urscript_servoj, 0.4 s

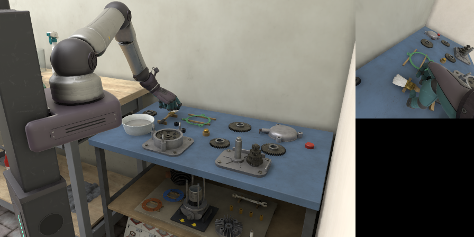R joints -39 75 -1 64 -56 49 148, 623 287 41, 25 13 -96, 46 -89 0, 23, tips 16 20 106, 16 74 108, 6 44 74, -10 40 66, -21 39 60. Torso joints 795. Base. Camera -256 -797 572, 60 70 -38, 76 -65 -1
servoj([-0.6743, 1.3059, -0.0092, 1.1249, -0.9811, 0.8520, 2.5896])
rq_move(193)
set_thumb([0.016, 0.020, 0.106])
set_index([0.016, 0.074, 0.108])
set_middle([0.006, 0.044, 0.074])
set_ring([-0.010, 0.040, 0.066])
set_little([-0.021, 0.039, 0.060])
set_torso([0.795])
set_base([0.000, 0.000, 0.0000])

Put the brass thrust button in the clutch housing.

servoj([-0.6690, 1.2593, -0.0019, 1.1523, -0.9751, 0.8656, 2.5697])
set_thumb([0.017, 0.019, 0.107])
set_index([0.016, 0.073, 0.108])
